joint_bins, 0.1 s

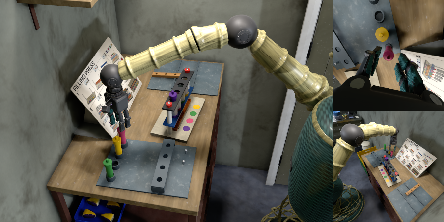R joints 135 -6 20 67 -11 -70 -37, 885 13 144, -1 0 -100, 86 -50 -1, 48. Torso joints 476. Camera 405 997 1140, 21 -72 -66, -97 -25 -3

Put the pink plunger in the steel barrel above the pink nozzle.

127 128 128 130 128 131 128 108 128
